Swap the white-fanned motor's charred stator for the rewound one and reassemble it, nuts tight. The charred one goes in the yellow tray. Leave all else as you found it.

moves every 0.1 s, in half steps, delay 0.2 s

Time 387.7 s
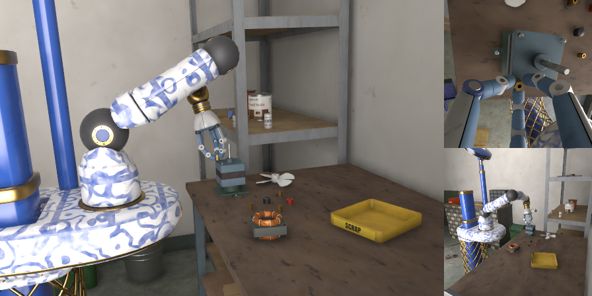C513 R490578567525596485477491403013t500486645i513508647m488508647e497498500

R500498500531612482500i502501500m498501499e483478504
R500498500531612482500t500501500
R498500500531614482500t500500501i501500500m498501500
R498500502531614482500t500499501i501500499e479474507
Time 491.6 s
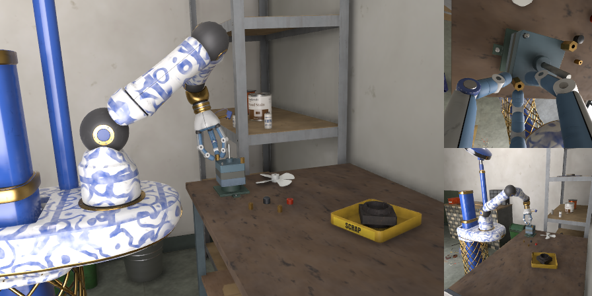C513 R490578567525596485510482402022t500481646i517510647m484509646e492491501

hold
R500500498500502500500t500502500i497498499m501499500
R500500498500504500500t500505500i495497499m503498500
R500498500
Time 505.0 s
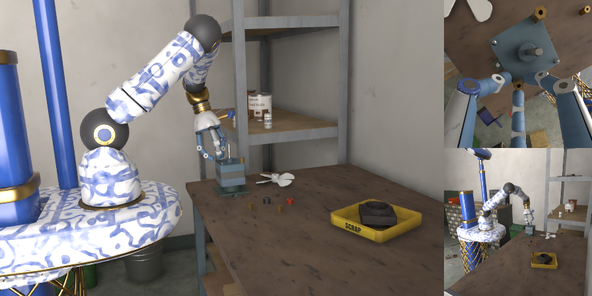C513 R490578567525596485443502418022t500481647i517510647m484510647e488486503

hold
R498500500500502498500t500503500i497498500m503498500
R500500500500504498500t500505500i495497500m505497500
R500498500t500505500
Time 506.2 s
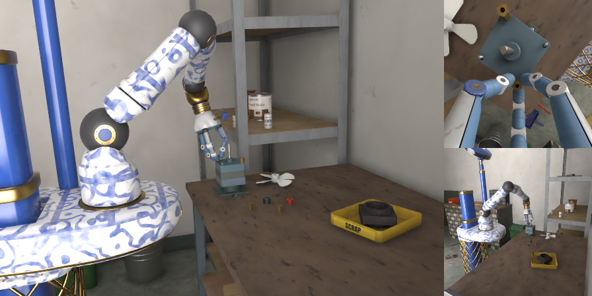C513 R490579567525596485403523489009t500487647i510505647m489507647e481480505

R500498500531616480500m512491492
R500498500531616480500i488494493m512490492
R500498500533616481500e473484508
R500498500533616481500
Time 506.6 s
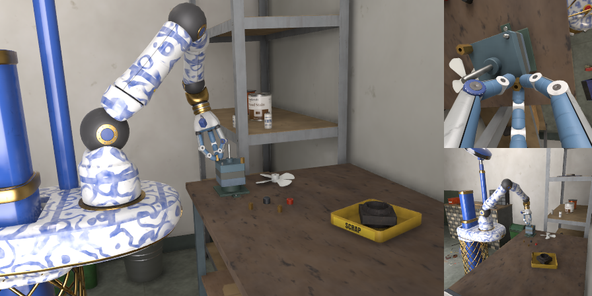C513 R490579567525596485434529569008t500487646i510505646m490507646e475476507

R500498500531618482500
R500498500531618482500
R500498500531616480500
R500498500531616480500
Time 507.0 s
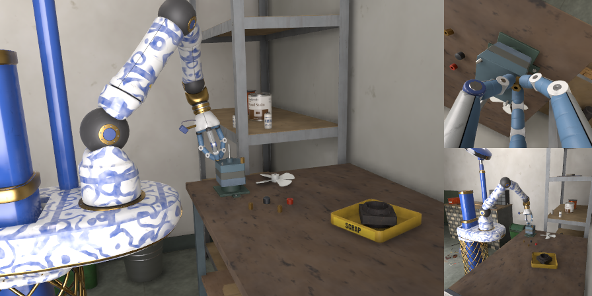C513 R490579567524596485514512598008t500487646i509505645m489506647e469473509

R500498500531616480500t500510495i489493494m514490491e477490509
R500498500531616480500
R500500500531616480500
R500500500531616480500
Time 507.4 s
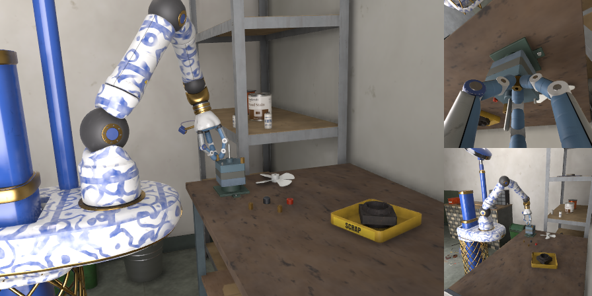C513 R490579567525596485583487554008t500488645i509506646m489507647e464471511

R500500500531616480500
R500500500531616480500
R500498500529610482500
R500498500518570488500e492498503
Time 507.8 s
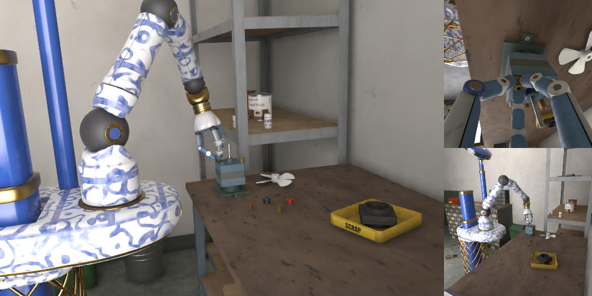C513 R490579567525596485591472470008t500489645i510506647m489507647e458469514

R500500500507526495500t500508497i486493492
hold
hold
Rt500506497i489494493m510491493
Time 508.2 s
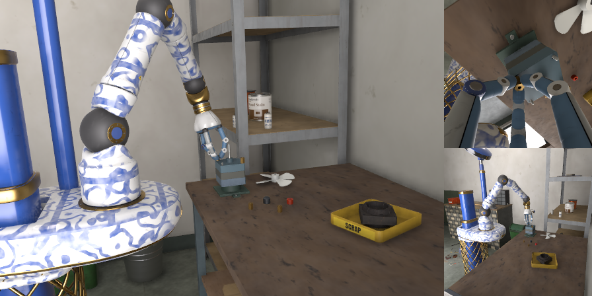C513 R490579567525596485568472433008t500489645i511506647m490507647e457469514

R500500500500498500500t500502499i496498498m504497498
Rt500499500i501500500m499500500
R500500500498490500500t500498500m499501500
R500500500487454506500t500498500i502501500m498501500
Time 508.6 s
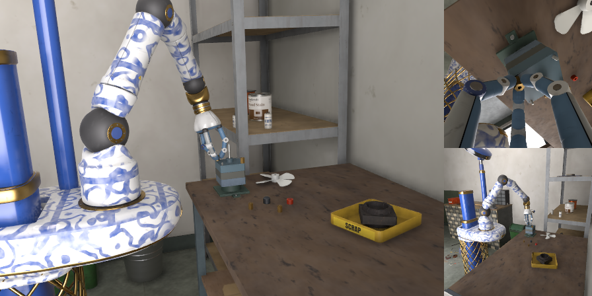C513 R490579567525596485569472433010t500488645i512507647m489508647e457469514

R500500500476412515500t500498500
R502500500471392518500t500495500i505503499m496502499
R500500500471388518500t500495500i504502499m496502499
R500500500469386518500t500495501m496502499e528508488
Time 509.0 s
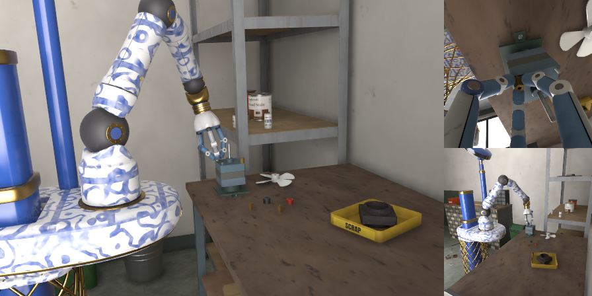C513 R490579567525596485594473482015t500485646i514508647m486509647e459469513

R500500498469386518500t500498501i501501500m498500500
R500500498469386518500
R498498500469386520500
R500500500469388520500
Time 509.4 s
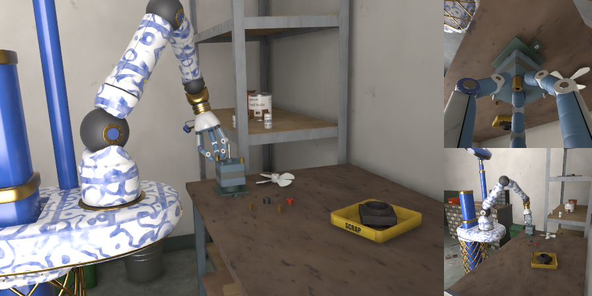C513 R490579567525596485577489563023t500481646i517510646m483510646e464471511

R502500500469388518500m501500500e532514488
R500500500469386518500
R498500500469386520500
R500500500469388518500
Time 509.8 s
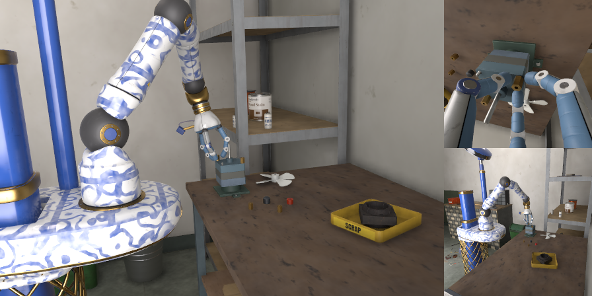C513 R490579567525596485505514599022t500481647i517510646m483510646e471474508

R500500498469388518500
R500500498469386518500e532520486
R500500498469386520500
R500500500469388520500
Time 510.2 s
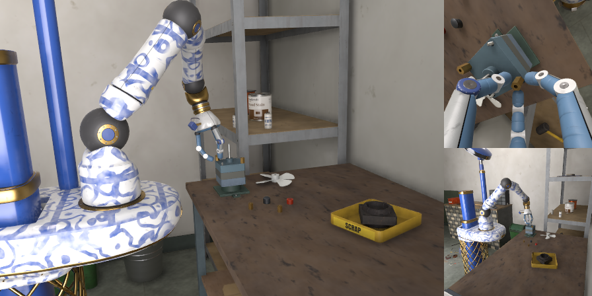C513 R490579567525596485430529565022t500481647i517510646m484510646e476477506

R500500500469388518500
R500500500469386518500e530522490
R500500498469388518500
R502500500471388518500
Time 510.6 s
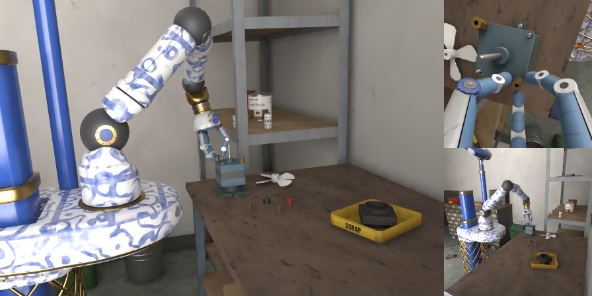C513 R490579567525596485404523485022t500481647i517510646m484510646e483481504

R500500500471386520500e530526490
R500500498469386520500
R502500500471396516500
R500500500482434510500
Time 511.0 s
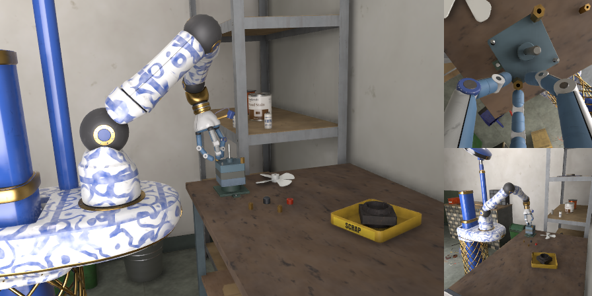C513 R490579567525596485446501416022t500481647i517510646m484510646e489487502

R500498500493474503500
hold
R500500500500500500500
hold
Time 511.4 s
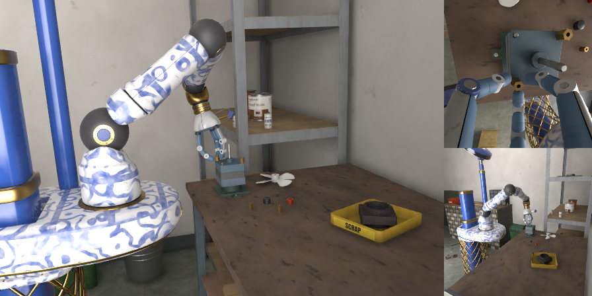C513 R490578567525596485473492404022t500481647i517510646m484510646e490488502

Rt500503500i498498500m502499500
R500500500500502500500t500505500i496497500m504498500
Rt500505500
R500500500500502500500t500505500i496498500m504497500
Rt500505500i496498500m504497500
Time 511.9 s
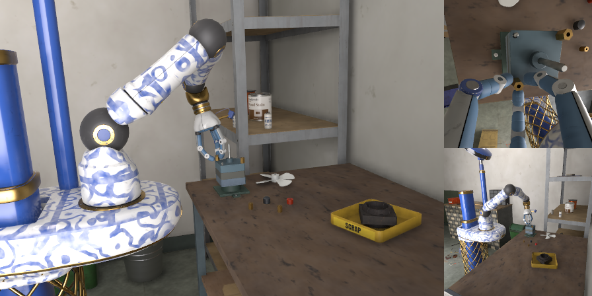C513 R490579567525596485473492404015t500485647i514508647m486508647e490488502

Rt500503500i496498500m504497500
R500498500502508498500t500501499i499499499m501499499
R500500500513546492500t500507496i491495495m509495495e494494499
R500500498524586485500t500514492i483491489m516490489
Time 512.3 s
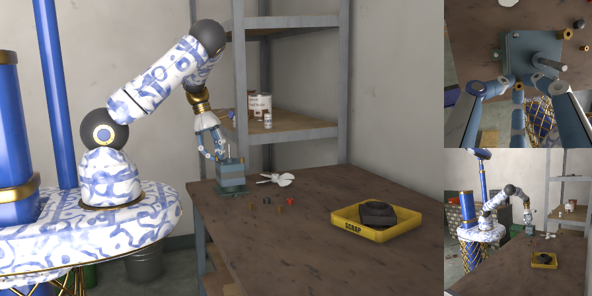C513 R490578567525596485470493405011t500487647i512507647m488507647e490488502

R498498498529606482500t500518490i478488485m521487485
R498498500529610482500i479489486e477476507
R500498500531612482500i480491487m519485486
R500498500531612482500t500515492i483493490m514483489
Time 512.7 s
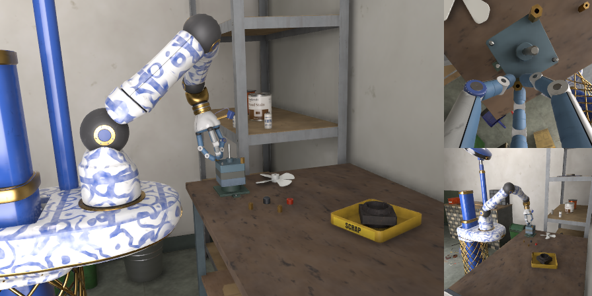C513 R490579567525596485416514447009t500487647i511504646m491510646e486484503

R498498500529612480500t500517491i481492489m513482489
R500498500529612480500t500518490i481492488m514481488e472480510
R500498500531612480500t500519489i481493488m514482488
R500498500531612482500i481494489m514482488
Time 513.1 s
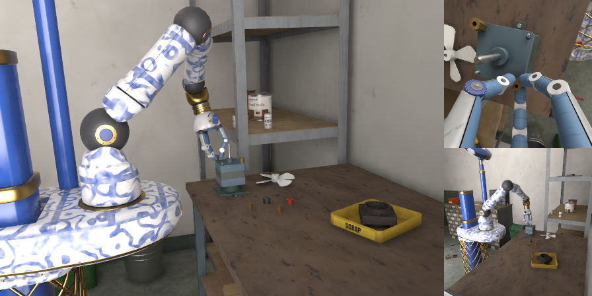C513 R490579567525596485409529529007t500487647i510504645m492508645e480479505

R500498500529610482500
R500498500529610482500i483494490m515483487
R502498500529612480500e475486508
R502498500531612480500i485493492m517484486
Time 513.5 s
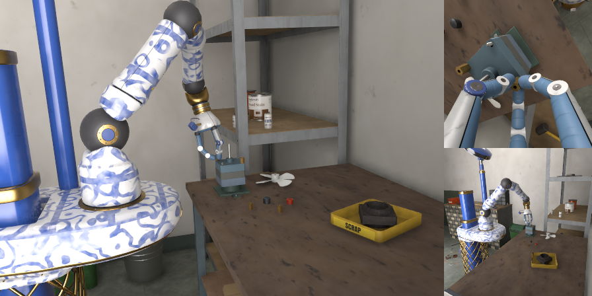C513 R489579567525596485464524590007t500487647i508505644m489506646e473475508

R502498500531612482500
R500498498531612482500
R500500498529612482500i485492491m519485485
R500500500529612480500
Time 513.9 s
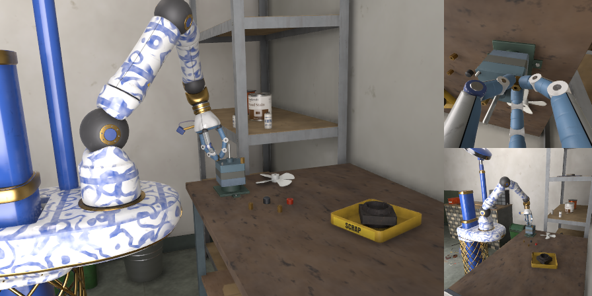C513 R490579567524596485544503590007t500488646i508506645m488505647e467472509

R500500500529612480500i486489490m520484484e478492509
R500500498531610482500
R502500498531612482500
R500500500529612480500t500516491m521485484
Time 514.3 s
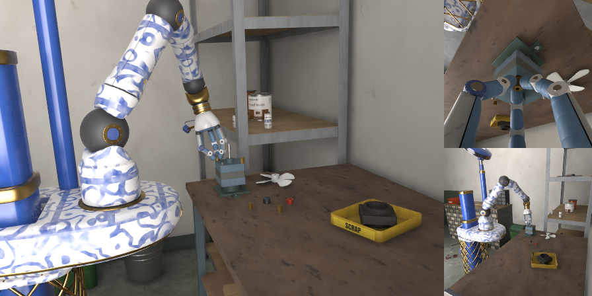C513 R490579567524596485594480527007t500489645i509507645m488505647e463470511

R500500500529612480500
R500500498529612482500i483488489m521486485
R500500498529610482500
R502500500527604482500
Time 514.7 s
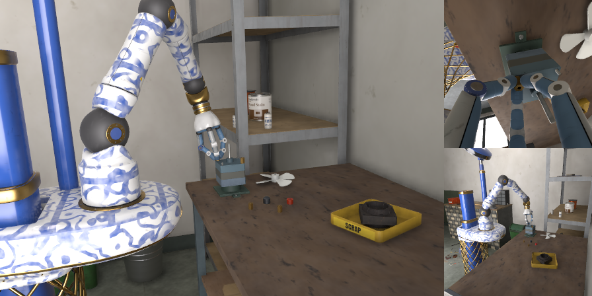C513 R490579567524596485579471446007t500490645i511506646m489505646e457469514

R502500500518566488500i480490487
R502500500507526495500i478491486m517484486
hold
hold
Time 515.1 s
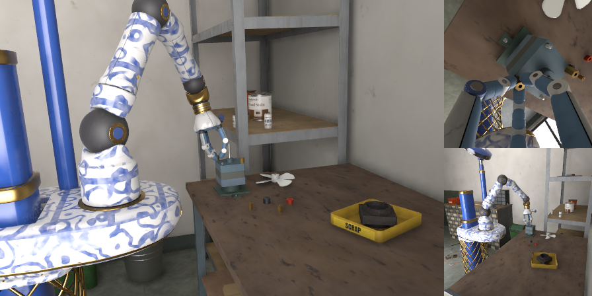C513 R490579567524596485541476412007t500490645i512504647m491507646e454468515

Rt500511494i483493490m514488490
R502500500500496500500t500504498i494498497m505495497
Rt500499500i501500500m499500500e508500497
Rt500499500i501501500m499500500
Rt500498500i501501500m498501500
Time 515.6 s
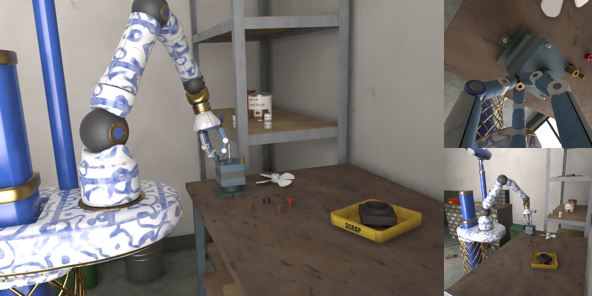C513 R490579567525596485541476412009t500489645i513505647m490508646e454468515

Rt500498500i502501500
R502490498t500494500i505503500m495502500
R500474498t500491501i505504500m493503500
R500452500i504504499m494502500
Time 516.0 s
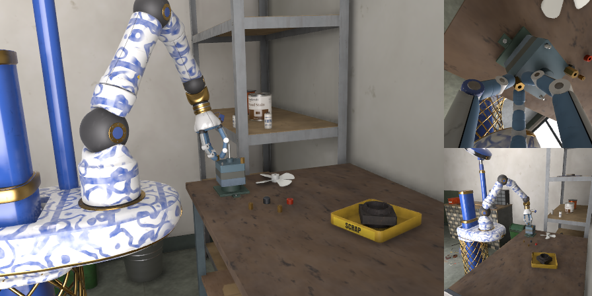C513 R490578567525596485542476412015t500485646i515506647m488509646e455468514

R500436500t500496501
R503424496498496500500
R510422487497486504500i500501500
R530446462492460511500
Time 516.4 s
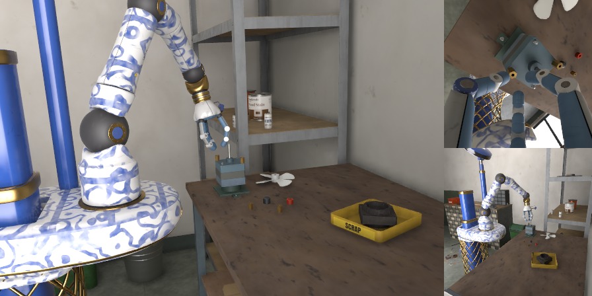C513 R490566567525596485543475413027t500478647i519510646m482511646e451464509

R552476437487430518500
R562504420485414522500
R562520418487408522500
R562528418489406521500
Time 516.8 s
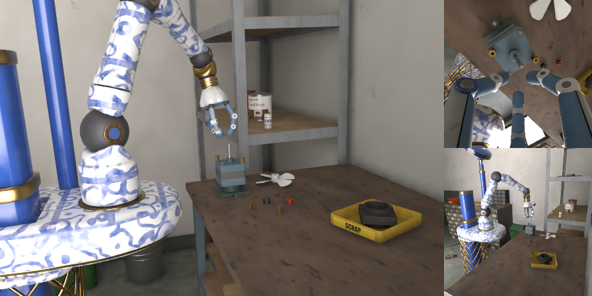C513 R499559555520597488578477441027t500478647i519510646m482511646e451461499

R565530416491406519500
R565530416491406519500
R564528418493406517500e544512458
R564530418496406516500
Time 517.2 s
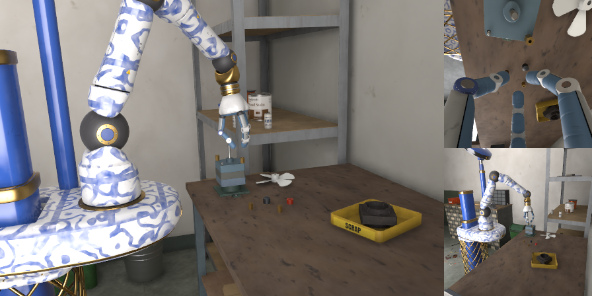C513 R513565538512599493599488506027t500478647i519510646m482511646e457461491

R563532416498406514500
R558540421500412514500
R553550429500420512500
R545564442501432508500
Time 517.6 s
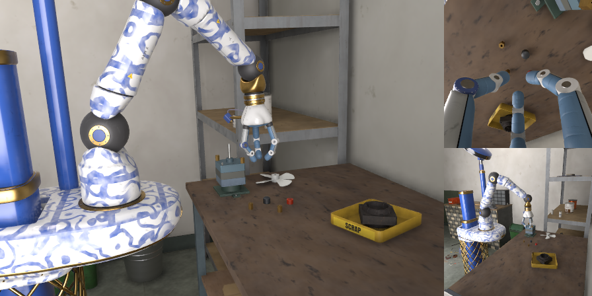C513 R525572521505600498575498566027t500478647i519510646m482511646e467465481

R535574455501446504500
R522580471502464502500
R513578482500478502500
R505562493500490500500
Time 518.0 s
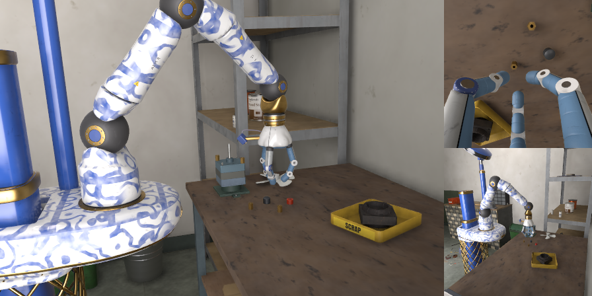C513 R533588511500600500543500590027t500478647i519510646m482511646e480474475

R502544498
R500522500
hold
hold
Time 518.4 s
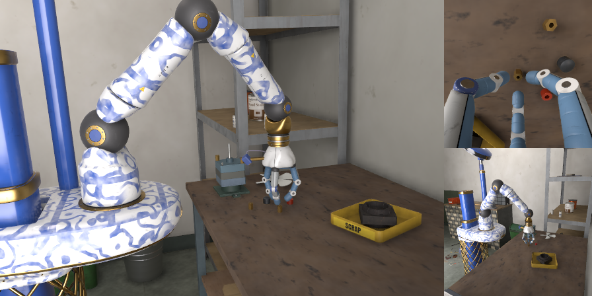C513 R534598510500600500539500592027t500478647i519510646m482511646e486479475

hold
R500510500500502500500
R500522500500504500500
R500528500500506500500
R500526502
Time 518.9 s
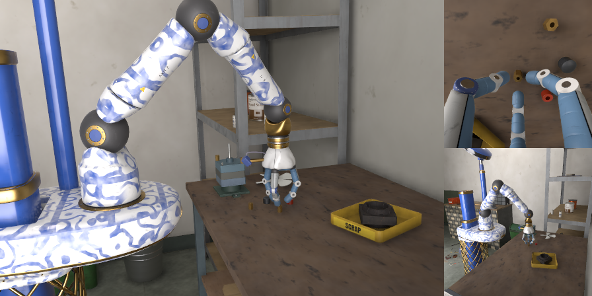C513 R534599510500600500540500592027t500478647i519510646m482511646e487480475

R498516500500502500500
R500504500
hold
hold
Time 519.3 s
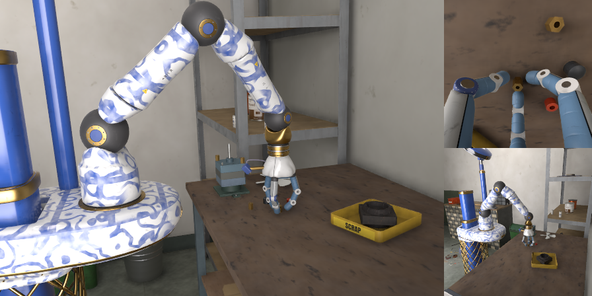C513 R534604510500600500542500591027t500478647i519510646m482511646e489481476

Rt500503500i498499500m501499500
Rt500505500i496498500m503498500
Rt500505500
R500500500t500505500i496498500m503498500
Rt500505500i496498500m504498500
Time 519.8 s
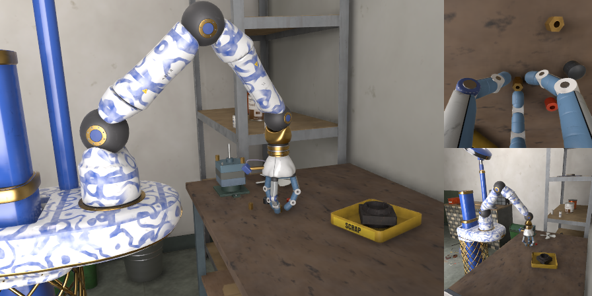C513 R534604510500600500542500591021t500482647i516509646m484510646e489481476

Rt500505500i496498500m504498500
Rt500505500i496498500m504498500
Rt500505500i496498500m504498500
Rt500501500i498499500m500499500
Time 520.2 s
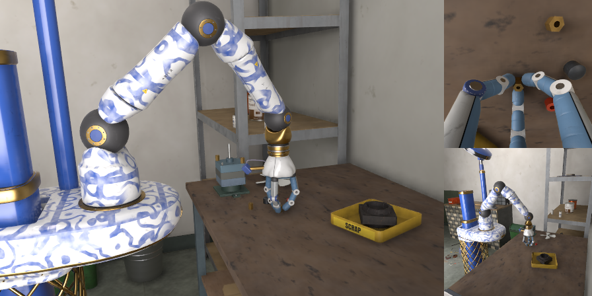C513 R534604510500600500542500591012t500488647i512507647m487508646e489481476

Rt500504497i495497497m505497497
Rt500508495i490494494m510494494
Rt500511493i486492491m514492491
R500498500t500510495m513492492
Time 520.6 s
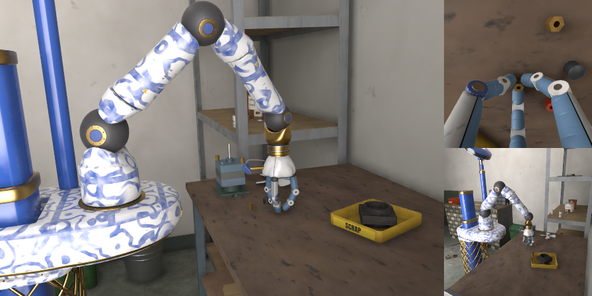C513 R534604510500600500542500591009t500489646i511506646m488507646e489481476

R500488500
R498474502500498500500e489488490
R491452507500486500500i488493493e478478487
R483436518500470500500e467470487
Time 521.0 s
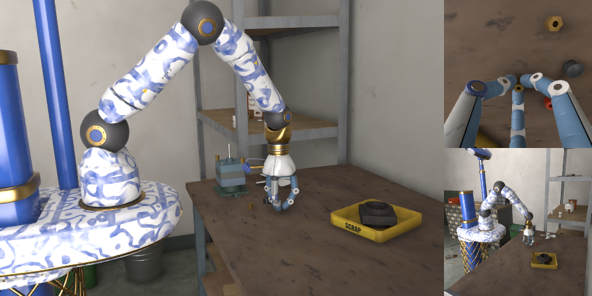C513 R534601510500600500542500591008t500489646i510506646m489507646e487480476

R467430536500440500500
R452436550500414502500
R443444557500400502500
R443450558500396502500
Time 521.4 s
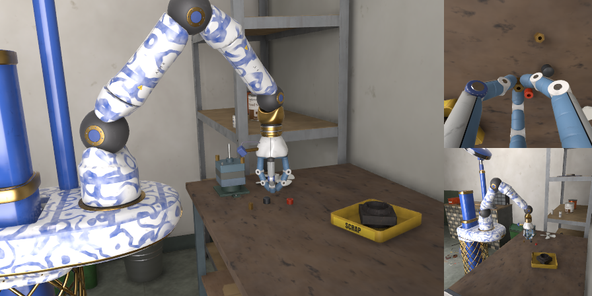C513 R527588517500600500503500600008t500489646i510506646m489507646e480473474

R443452558500394502500
R443452558500394502500
R441452558500394502500e493494495
R443452560500394502500e499498494
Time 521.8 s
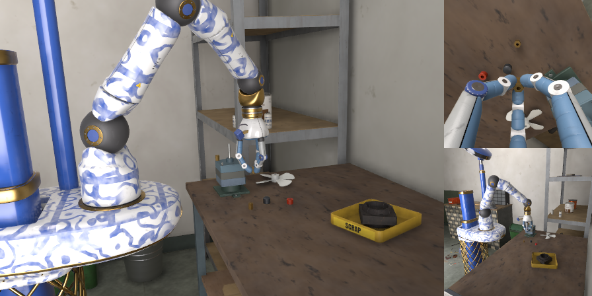C513 R515577529500600500432500573008t500489646i510506646m489507646e475470474

R443452560500394502500e505502497
R443454560500394502500
R443460558500394502500
R448474555500402502500
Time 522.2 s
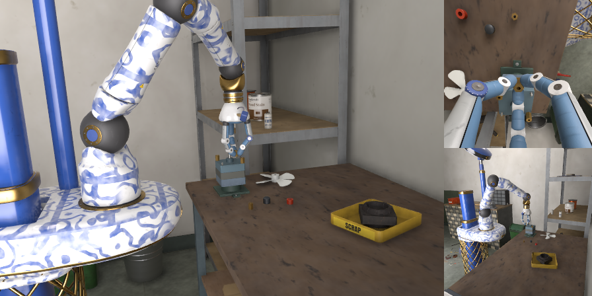C513 R503566542501600499400501505008t500489646i510506646m489507646e475470473

R464512537500434502500
R483546518502468502500
R495552505
R498536502
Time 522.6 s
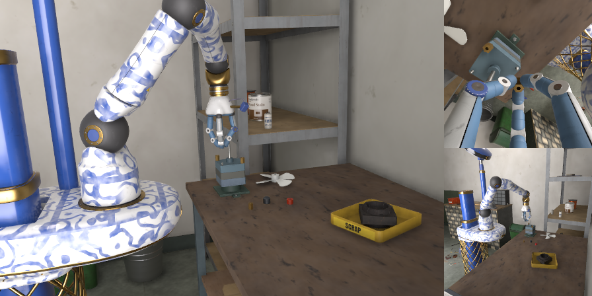C513 R495568550500600500410500455008t500489646i510506646m489507646e480474476

R500518500
R500506498
hold
hold
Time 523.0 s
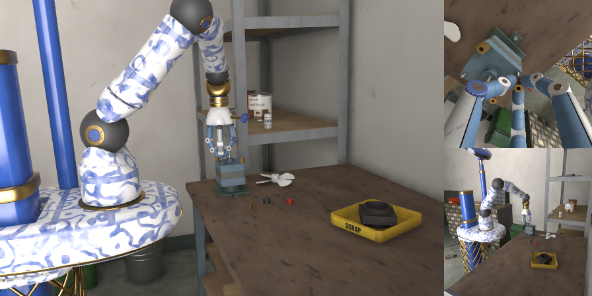C513 R494573551500600500411500455008t500489646i510506646m489507646e483475478

R502508500
R502516500
R502518500
R500514500
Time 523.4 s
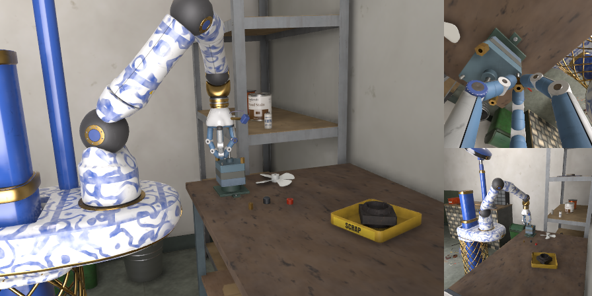C513 R495575550500600500411500455008t500489646i510506646m489507646e483476478

R500514500
R500512500
hold
R500502500
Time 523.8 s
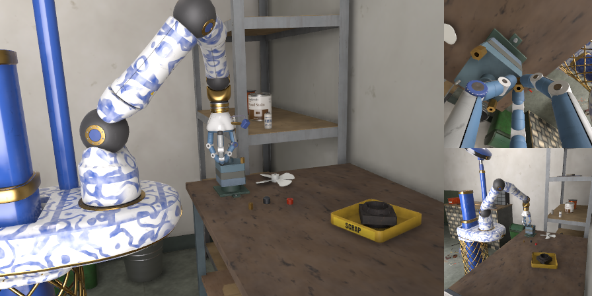C513 R495578551500600500411500455008t500489646i510506646m489507646e484477479

hold
hold
R498500498511538495500
R497500495522576491500
R495500495525594492500
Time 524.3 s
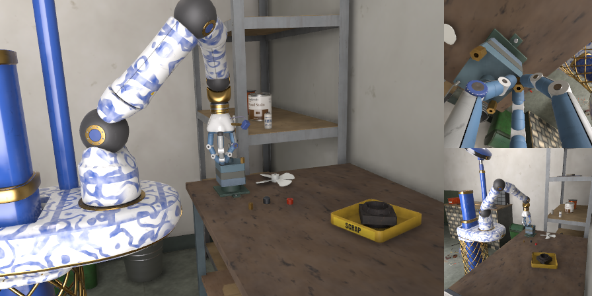C513 R495578551501600503407502464008t500490646i511506646m489507645e483475478

R495500495529596498500
R495498495532594503500m512494494
R495498495534594505500
R496498497528602514500
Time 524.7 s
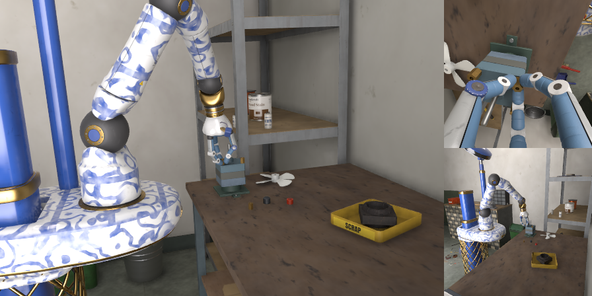C513 R494578550511598519406504532008t500489646i510505645m489507646e468465478

R498498500523612524500t500511494m513492492
R498498502520616529500
R498498502520616529500
R500498502520616531500
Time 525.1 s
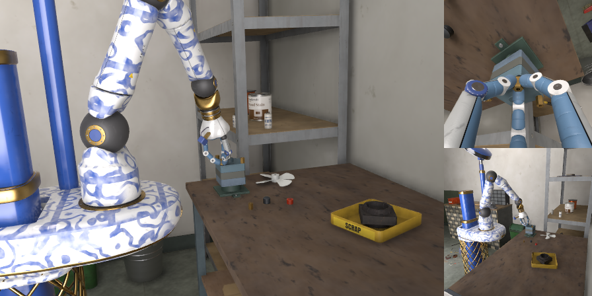C513 R494578550515596525458483589008t500489646i510505645m488508647e458460483

R500498502520616531500
R500498502518618531500
R500498502518616529500
R502498502520616529500t500509496i487495493m512490492
